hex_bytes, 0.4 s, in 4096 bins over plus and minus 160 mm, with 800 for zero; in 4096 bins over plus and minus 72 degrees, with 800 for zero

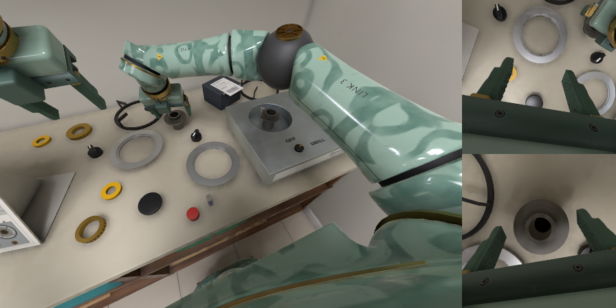R -199 342 432, -5 92 39, 99 0 13, 96. L -282 172 236, -16 92 37, 92 0 38, 66. Base. Camera 404, 0 80 60, 100 0 0

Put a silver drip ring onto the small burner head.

7D380287080080080021080080080080080080065B800800800
